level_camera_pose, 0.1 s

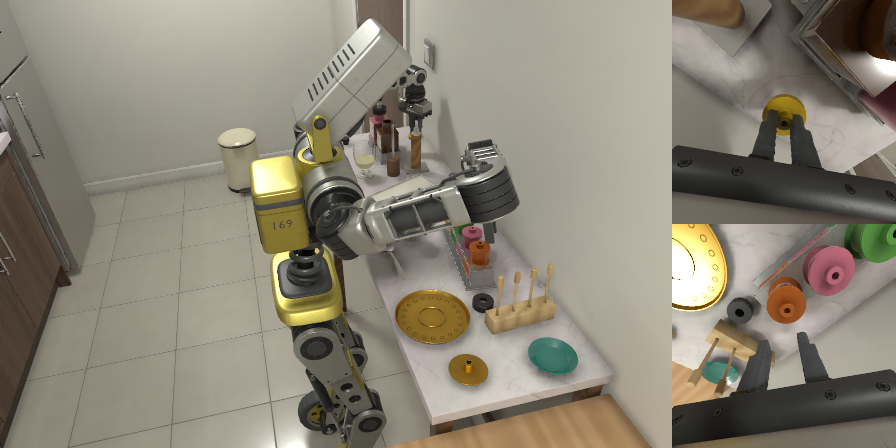R 307 766 1005, 17 98 -6, 34 -1 94, 31. L 221 842 1731, 3 100 2, -64 0 77, 16. Base. Camera 923, -5 58 82, 100 8 0
R577691501517598494534499594031 L555710683503600502436500577016 B500500500

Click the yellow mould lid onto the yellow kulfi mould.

R585688492522597493533500594030 L556698679502600502436500577000
